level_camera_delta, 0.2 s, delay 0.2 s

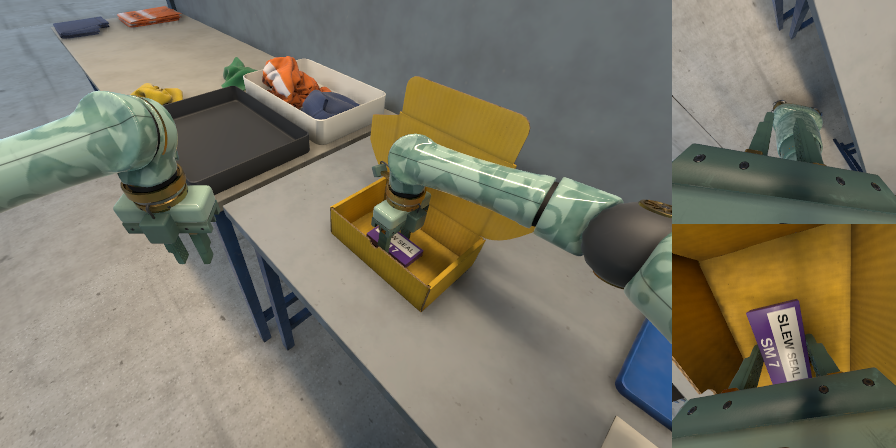R 123 490 420, 0 100 0, 77 0 64, 57. L -221 376 298, 0 100 0, 100 0 0, 28. Base. Head 0 46. Camera 515, 0 72 70, 100 0 0

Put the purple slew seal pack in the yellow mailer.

R500506500501500501515 L500500500 B500500500
